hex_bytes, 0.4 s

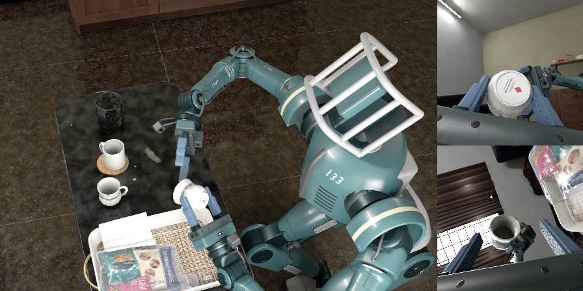R -37 1211 997, -9 25 -96, 8 97 24, 94. L 3 1198 901, -46 -52 72, 69 30 66, 65. Camera 1483, 4 74 67, 100 -5 0

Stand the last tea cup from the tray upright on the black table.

6A06C28699E372E9DE2578C17B880780E9658537FD
